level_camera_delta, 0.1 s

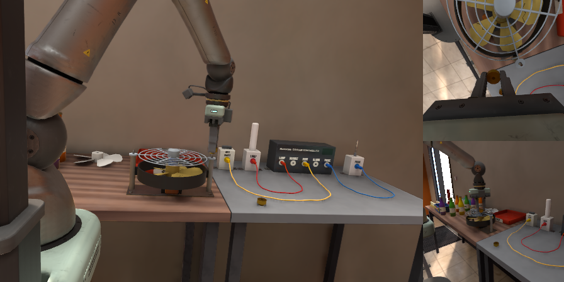R 20 170 816, 0 100 0, 14 0 99, 25. Base. Camera 1130, 2 18 98, 100 -9 0

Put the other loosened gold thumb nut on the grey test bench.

R551507494500546500475 B500500500
